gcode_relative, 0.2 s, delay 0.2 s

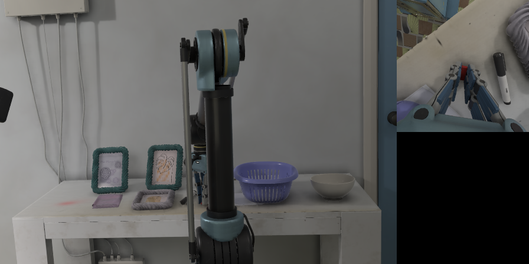R 527 386 25, 0 -1 -100, 1 100 -1, 14. Camera -573 -937 518, 63 76 -15, 77 -64 -5

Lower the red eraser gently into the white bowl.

G91 G1 X6.0 Y-3.7 Z41.5 A0.0 B0.1 C0.5 S0.2
